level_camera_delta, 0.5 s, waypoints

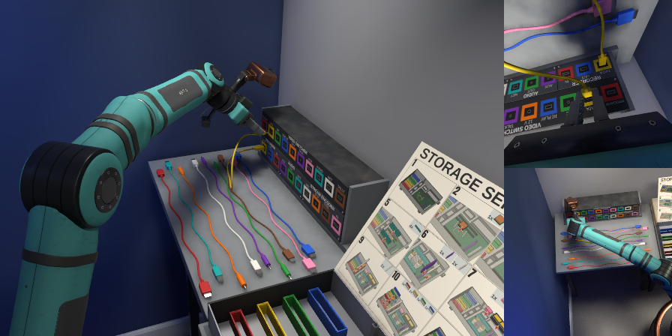R 28 504 1149, 65 70 28, -36 -3 93, 16. Camera 641, 1 48 88, 100 -2 0

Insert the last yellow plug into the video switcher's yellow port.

R503500499500500500485
